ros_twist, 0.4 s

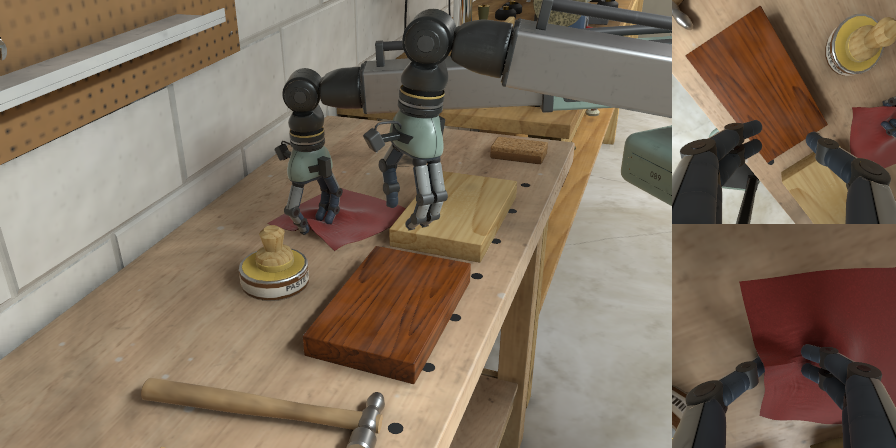R 649 -483 18, -1 -2 -100, -88 -47 2, 35, tips 0 -25 146, 12 27 146, -12 27 146. L 590 -215 154, 11 -7 -99, 17 -98 8, 48, tips 0 33 146, 12 -32 147, -12 -32 147. Camera 969 613 615, -28 -84 -47, -94 34 -5

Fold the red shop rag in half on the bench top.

right_twist: {linear: {x: 0.000, y: 0.001, z: -0.006}, angular: {x: 0.01, y: -0.02, z: 0.00}}
right_gripper: {position: 0.033}
right_thumb: {thumb_x: 0.000, thumb_y: 0.008, thumb_z: 0.001}
right_index: {index_x: 0.000, index_y: -0.010, index_z: 0.000}
right_middle: {middle_x: 0.000, middle_y: -0.010, middle_z: 0.000}
left_twist: {linear: {x: 0.000, y: 0.000, z: 0.000}, angular: {x: 0.00, y: 0.00, z: 0.00}}
left_gripper: {position: 0.048}
left_thumb: {thumb_x: 0.000, thumb_y: 0.000, thumb_z: 0.000}
left_index: {index_x: 0.000, index_y: 0.000, index_z: 0.000}
left_middle: {middle_x: 0.000, middle_y: 0.000, middle_z: 0.000}
